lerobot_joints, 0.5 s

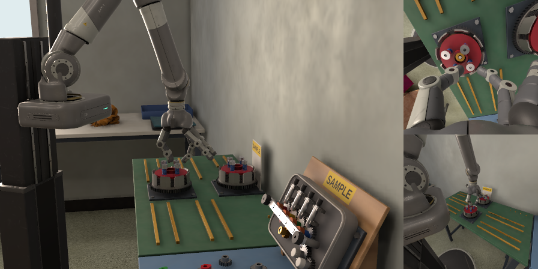R joints -40 31 -12 132 14 21 -2, 398 187 140, 0 0 -100, 99 14 1, 28, tips 0 -27 176, 30 125 157, 0 24 178, -30 125 157. Torso joints 930. Base. Camera 1012 -1365 594, -31 93 -22, 95 32 -1
{"j1.pos": -39.6, "j2.pos": 30.8, "j3.pos": -11.5, "j4.pos": 132.3, "j5.pos": 14.2, "j6.pos": 20.9, "j7.pos": -2.3, "grip.pos": 18, "thumb_x.pos": 0.0, "thumb_y.pos": -27.0, "thumb_z.pos": 176.1, "index_x.pos": 30.3, "index_y.pos": 124.7, "index_z.pos": 156.9, "middle_x.pos": 0.0, "middle_y.pos": 24.4, "middle_z.pos": 177.9, "ring_x.pos": -30.3, "ring_y.pos": 124.8, "ring_z.pos": 156.6, "t1.pos": 930.2, "forward.pos": 0.0, "left.pos": 0.0, "turn_left.pos": 0.0}

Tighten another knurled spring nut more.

{"j1.pos": -27.4, "j2.pos": 30.0, "j3.pos": 1.5, "j4.pos": 132.4, "j5.pos": -6.6, "j6.pos": 20.1, "j7.pos": -46.6, "grip.pos": 19, "thumb_x.pos": 0.0, "thumb_y.pos": -26.9, "thumb_z.pos": 176.2, "index_x.pos": 30.3, "index_y.pos": 125.6, "index_z.pos": 156.7, "middle_x.pos": 0.0, "middle_y.pos": 24.8, "middle_z.pos": 178.0, "ring_x.pos": -30.3, "ring_y.pos": 123.8, "ring_z.pos": 156.8, "t1.pos": 929.4, "forward.pos": 0.0, "left.pos": 0.0, "turn_left.pos": 0.0}
